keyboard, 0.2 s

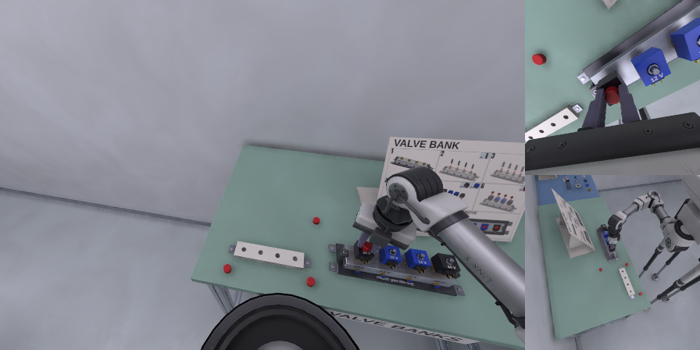R 267 512 245, 0 100 0, 86 0 -51, 21. Base. Camera 617, 0 72 69, 100 0 0

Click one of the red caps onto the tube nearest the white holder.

> z15
